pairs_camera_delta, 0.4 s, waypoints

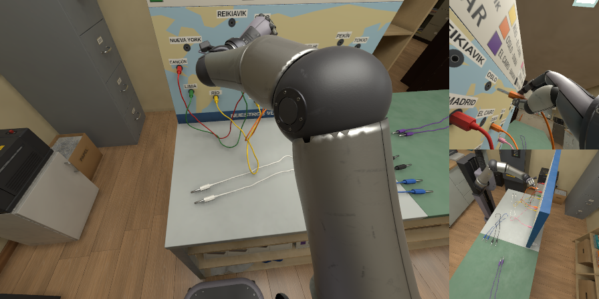R 114 -302 461, 58 -34 74, 50 -56 -66, 3, tips 14 28 104, 14 49 106, 6 38 53, -8 37 47. Base. Head -6 49. Camera 489, 0 -66 -75

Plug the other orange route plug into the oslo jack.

position x=-2 y=-3 z=+1 rotation rx=-0.1 ry=-0.4 rz=-0.3 grip=-3 thumb thumb_x=+0 thumb_y=+8 thumb_z=-2 index index_x=+0 index_y=-8 index_z=-2 middle middle_x=+0 middle_y=+0 middle_z=+0 ring ring_x=+0 ring_y=+0 ring_z=+0 | base forward=+0 left=+0 turn_left=+0.0 | head pan=+0.4 tilt=-0.1
